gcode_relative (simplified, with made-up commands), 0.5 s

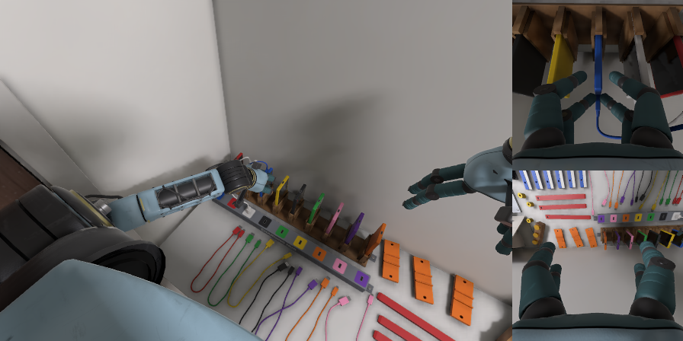R 452 -110 427, 0 0 -100, 0 100 0, 112, tips 19 -66 131, 19 66 131, -19 66 131, -19 -66 131. L 517 296 145, 66 2 -75, -3 100 0, 29, tips 19 23 132, 19 -22 131, -19 -8 130, -19 10 130. Base. Camera 115 44 772, 52 36 -78, 57 -82 0

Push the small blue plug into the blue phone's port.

T1 G91 G1 X0.1 Y-0.3 Z-0.1
T2 G91 G1 X0.7 Y-0.4 Z0.1 A0.0 B0.0 C0.0 S28.9
